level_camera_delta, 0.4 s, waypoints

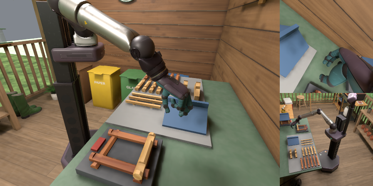R 126 280 424, 2 100 -1, 95 -3 -31, 31, tips 15 24 124, 24 70 126, 6 69 125, -10 41 66, -21 39 59. Base. Camera 438, 1 45 89, 100 -2 0

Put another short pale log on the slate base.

R565507653500500499499t500500500i500501500m500500500r500500499l500500500 B500500500
